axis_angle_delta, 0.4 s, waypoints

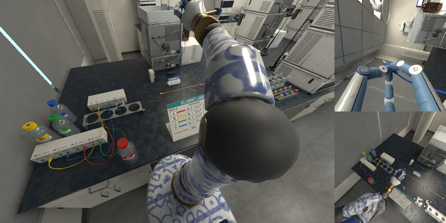R 573 -158 743, 98 -6 21, 22 34 -91, 1, tips 0 -4 139, 10 2 143, -11 2 143. Base. Camera 13 123 797, 62 -23 -75, -35 -94 0

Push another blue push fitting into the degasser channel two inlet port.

position: 0.1 0.0 0.0; gripper: 1.9; thumb: 0.0 1.3 -0.9; index: -2.9 -1.3 -2.5; middle: 2.9 -1.3 -2.5
base: 0.4 9.1 -0.1
